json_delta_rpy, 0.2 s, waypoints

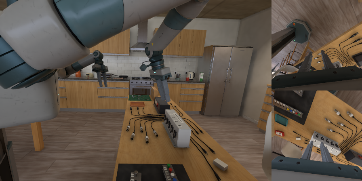R 606 -126 280, 28 -12 -95, 22 97 -5, 32. L 438 385 282, 3 -41 -91, 91 39 -15, 40. Base. Camera 134 -562 453, 53 82 -21, 84 -54 3

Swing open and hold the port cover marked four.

{"right": {"position": {"x": 18.2, "y": 9.1, "z": -68.9}, "rotation": {"roll": -1.7, "pitch": -7.4, "yaw": -4.7}}, "left": {"position": {"x": 46.6, "y": -53.1, "z": -31.1}, "rotation": {"roll": -2.1, "pitch": -2.4, "yaw": -7.4}}, "base": {"forward": 0.0, "left": -0.1, "turn_left": 0.0}}
